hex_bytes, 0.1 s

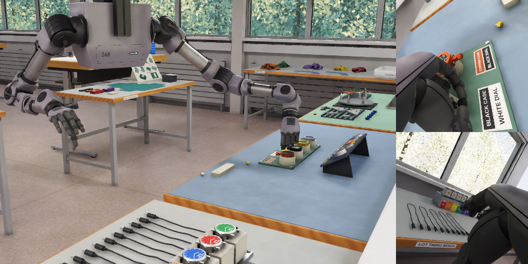R -394 373 1404, 46 78 -42, 33 -59 -74, 96, tips 15 -12 123, 26 105 124, 5 106 125, -16 106 122, -40 102 103. L 371 529 1801, 0 100 0, 20 0 98, 2, tips 15 -33 108, 22 -56 110, 5 -45 66, -12 -42 58, -28 -40 53. Base. Camera 563, 0 24 97, 100 -1 0

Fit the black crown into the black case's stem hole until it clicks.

8008008008008008000008008008008008008008008008008008008008008008007FD7F3805800800800FFF800800800800800800800800800800800800800800800800800800
